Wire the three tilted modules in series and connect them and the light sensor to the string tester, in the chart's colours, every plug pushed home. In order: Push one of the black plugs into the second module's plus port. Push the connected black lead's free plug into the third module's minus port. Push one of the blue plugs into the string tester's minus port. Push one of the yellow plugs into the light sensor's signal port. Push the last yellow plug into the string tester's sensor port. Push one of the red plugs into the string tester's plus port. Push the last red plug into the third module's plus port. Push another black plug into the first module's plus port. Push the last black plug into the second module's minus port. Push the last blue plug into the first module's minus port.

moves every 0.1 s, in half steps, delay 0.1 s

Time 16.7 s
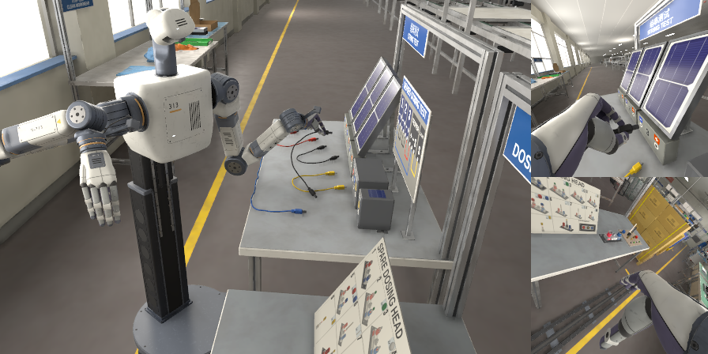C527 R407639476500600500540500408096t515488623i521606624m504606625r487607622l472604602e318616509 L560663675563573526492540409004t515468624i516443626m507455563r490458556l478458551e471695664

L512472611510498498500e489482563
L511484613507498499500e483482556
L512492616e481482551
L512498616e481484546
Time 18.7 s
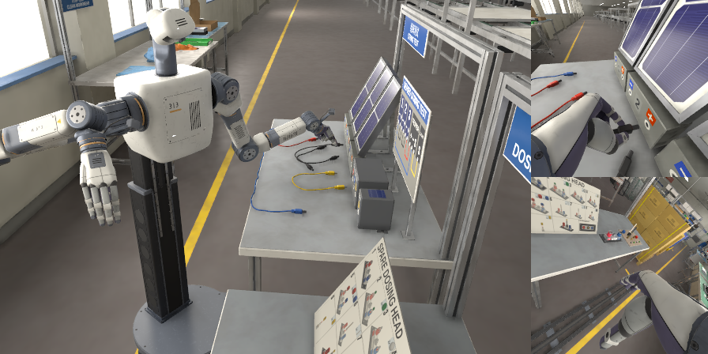C527 R407639476500600500540500408096t515488623i521606624m504606625r487607622l472604602e318616509 L586704735561579496493500400004t515468624i516443626m507455563r490457556l478458551e479687682

L511502500
hold
hold
hold
L507500499500498500500
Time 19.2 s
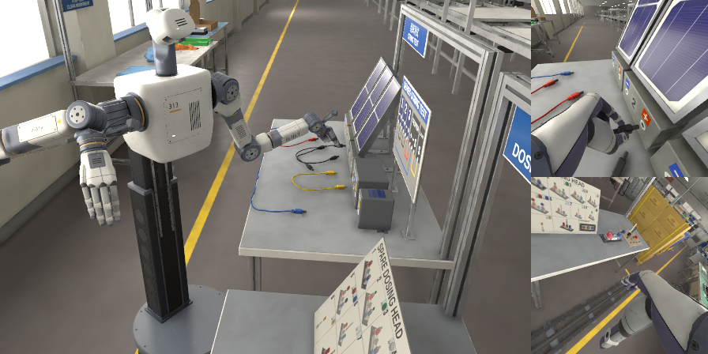C527 R407639476500600500540500408096t515488623i521606624m504606625r487607622l472604602e318616509 L588705735561579496494500400004t515468624i516443626m507455563r490457556l478458551e481687681

L515500500
L517504501500498500500
L512508503
L509508504
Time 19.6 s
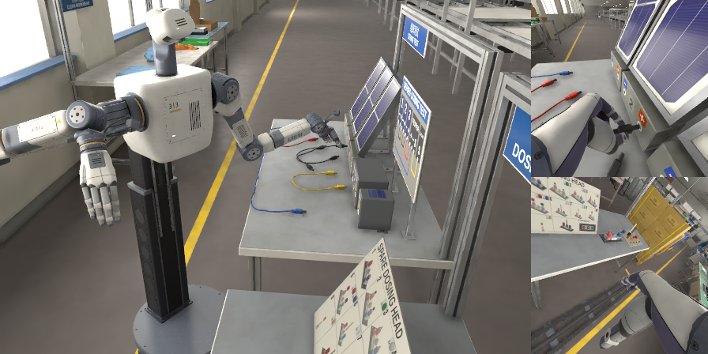C527 R407639476500600500540500408096t515488623i521606624m504606625r487607622l472604602e318616509 L590705735561579497495500400004t515468624i516443626m507455563r490457556l478458551e483686681

L507508503
L506502500t506469487i506530485r499499500
L505498498
L505496498
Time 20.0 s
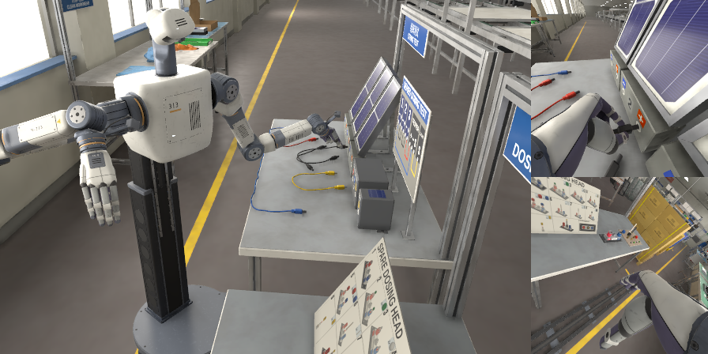C527 R407639476500600500540500408096t515488623i521606624m504606625r487607622l472604602e318616509 L592706736561579497495501400004t515468624i516443626m507455563r490457556l478458551e485686681

L505498498
hold
hold
hold
